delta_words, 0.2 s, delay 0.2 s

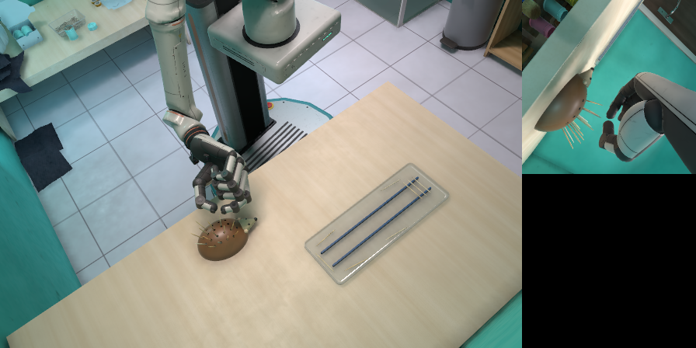R -193 842 454, -12 0 -99, 99 1 -12, 0, tips 24 53 155, 26 81 156, 9 62 105, -14 57 94, -30 55 84. Base. Camera 954, -9 83 55, 99 11 0

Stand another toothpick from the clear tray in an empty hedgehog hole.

R right 29 up 12 away 7 tipaway 2 ccw 15 tipleft 3 open 1t500500500i500500500m500500500r500500500l500501499 B500500500
